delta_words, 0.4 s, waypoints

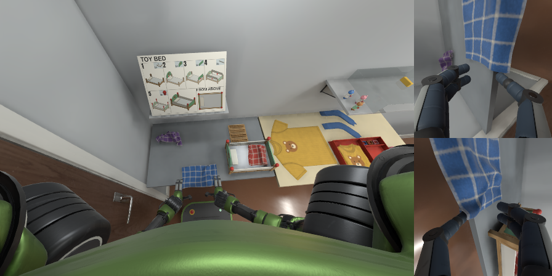R 62 1026 215, -8 60 79, 0 -80 61, 49, tips 0 -33 146, 12 33 147, -12 33 147. L -176 1026 193, -2 60 80, 1 80 -60, 46, tips 0 32 146, 12 -32 147, -12 -29 148. Base. Camera 1064, 0 88 47, 100 0 0

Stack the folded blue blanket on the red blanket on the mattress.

R right 10 down 2 near 3 open 12t500494499i500505499m500505500 L left 2 down 4 near 4 open 14t500507499i500494499m500492499 B500500500
